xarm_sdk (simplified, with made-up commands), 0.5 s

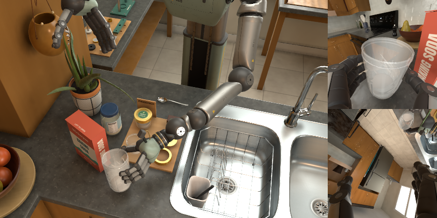R 789 -31 541, 63 47 -62, -78 45 -44, 126, tips 0 -75 145, 23 74 147, 0 74 147, -23 74 147. L 857 76 115, 86 -47 -22, -51 -84 -21, 75, tips 0 52 145, 23 -41 147, 0 -41 147, -23 -40 147. Base. Camera 1320 467 1062, -60 -30 -74, -45 89 0
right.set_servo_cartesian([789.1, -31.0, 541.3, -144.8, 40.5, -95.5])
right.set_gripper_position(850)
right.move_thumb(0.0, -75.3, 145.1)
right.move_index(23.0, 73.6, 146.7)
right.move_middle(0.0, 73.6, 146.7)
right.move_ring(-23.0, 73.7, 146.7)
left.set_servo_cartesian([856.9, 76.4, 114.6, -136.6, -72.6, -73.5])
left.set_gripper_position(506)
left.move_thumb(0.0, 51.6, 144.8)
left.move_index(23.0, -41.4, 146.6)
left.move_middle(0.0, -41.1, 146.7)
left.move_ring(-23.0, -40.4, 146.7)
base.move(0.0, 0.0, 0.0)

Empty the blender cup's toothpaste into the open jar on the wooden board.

right.set_servo_cartesian([789.3, -31.0, 541.1, -144.8, 40.4, -95.5])
left.set_servo_cartesian([834.0, 79.2, 123.5, -102.5, -53.6, -121.8])
left.set_gripper_position(405)
left.move_thumb(0.0, 26.8, 142.9)
left.move_index(23.0, -26.9, 145.3)
left.move_middle(0.0, -26.6, 145.3)
left.move_ring(-23.0, -26.0, 145.3)
base.move(0.0, -0.1, 0.0)
